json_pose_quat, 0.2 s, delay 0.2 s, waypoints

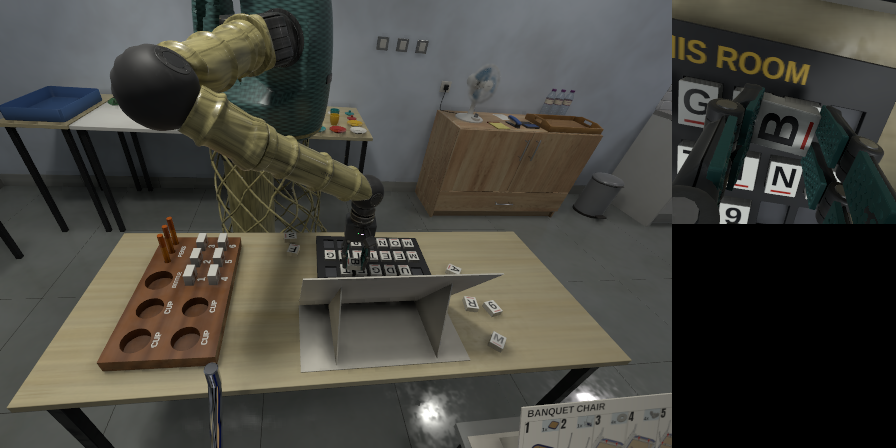R 436 -462 83, -2 0 -100, -97 -25 1, 41. Base. Camera 504 -1144 705, -15 79 -59, 96 25 9
{"arm": {"position": [0.436, -0.462, 0.083], "rotation": [0.003, 0.789, -0.614, -0.007], "gripper": 0.041}, "base": [0.000, 0.000, 0.000]}

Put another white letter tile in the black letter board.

{"arm": {"position": [0.520, -0.428, 0.084], "rotation": [0.001, 0.563, -0.826, -0.004], "gripper": 0.031}}
